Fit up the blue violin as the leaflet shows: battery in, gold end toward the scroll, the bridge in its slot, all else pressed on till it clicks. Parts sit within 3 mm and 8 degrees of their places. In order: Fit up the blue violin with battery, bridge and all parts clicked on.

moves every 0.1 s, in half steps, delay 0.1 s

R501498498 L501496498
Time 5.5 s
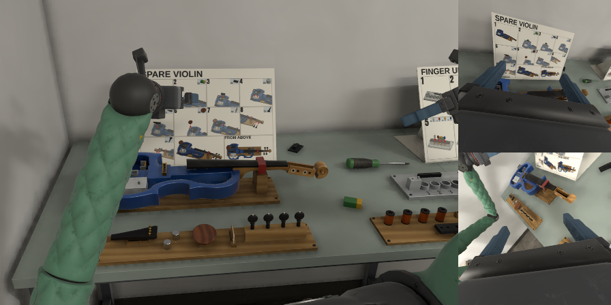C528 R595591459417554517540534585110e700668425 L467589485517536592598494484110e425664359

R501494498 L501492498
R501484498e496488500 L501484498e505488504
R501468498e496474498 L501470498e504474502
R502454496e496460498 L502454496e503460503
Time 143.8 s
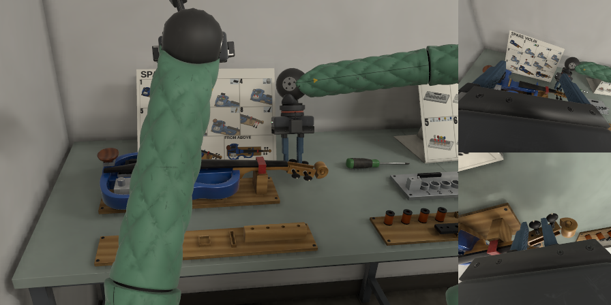C528 R546646508504593463599500512027e661564488 L484555453492536593599494511110e478630320

hold
hold
R504480501506500500500
R504464501513500500500
R503454497524500502500
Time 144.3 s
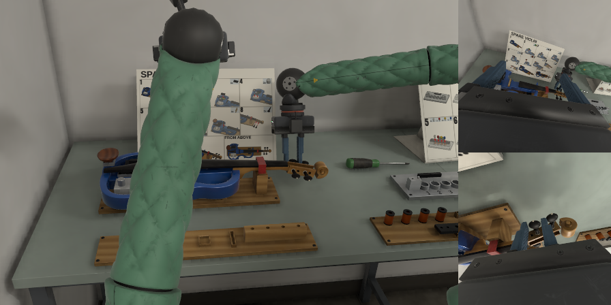C528 R546645508504593464599500512026e662563488 L484555453492536593599494511110e478630320

R502456488533500504500
R501452477540500505500
R503452469540500505500
R502450457540498505500
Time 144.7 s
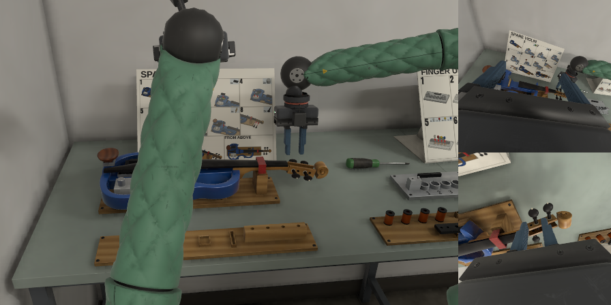C528 R546636506502599485599500511027e667552489 L484555453492536593599494511110e478630320

R503446447540498505533
R502444439540500505500
R505448439539500504500
R503458447531500503500
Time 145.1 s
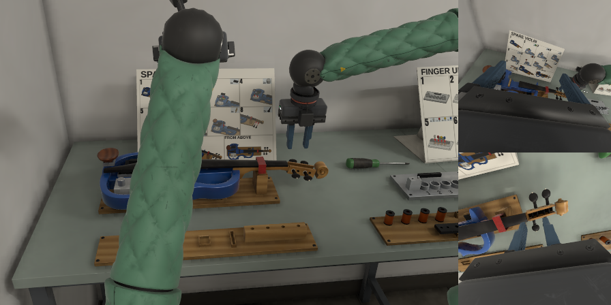C528 R546626496498599514599500512043e670538489 L484555453492536593599494511110e478630320

R504470464524500502500
R502480476517500501500
R503486484510498501500
R503490487507500501500e483494496
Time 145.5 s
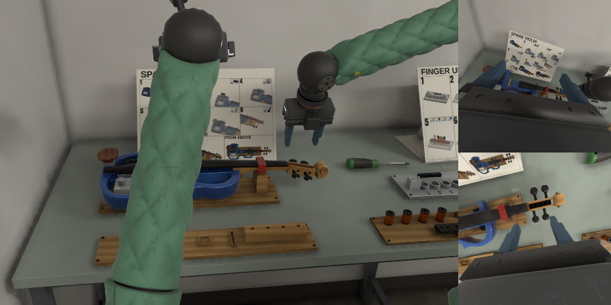C528 R546619488496594533599500512060e668530488 L484555453492536593599494511110e478630320

R503490490506500502500
hold
hold
hold
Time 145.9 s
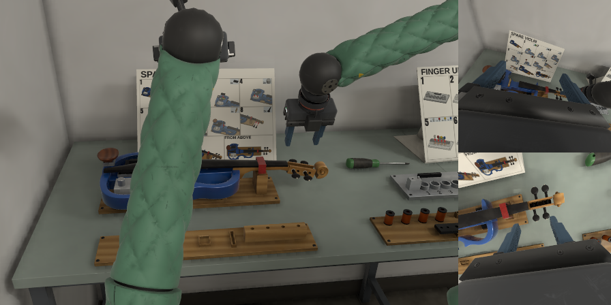C528 R546618486495593537599500512060e668527487 L484555453492536593599494511110e478630320

hold
hold
hold
hold
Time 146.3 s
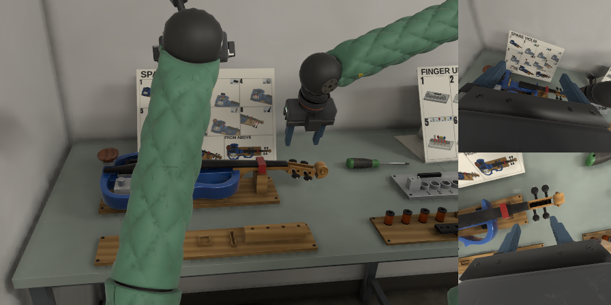C528 R546618486495593537599500512060e668528487 L484555453492536593599494511110e478630320

hold
hold
hold
hold
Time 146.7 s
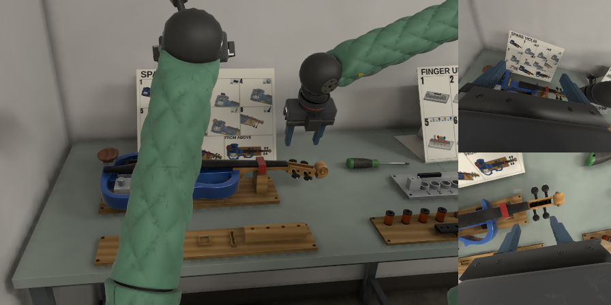C528 R546618486495593537599500512060e668528487 L484555453492536593599494511110e478630320

done
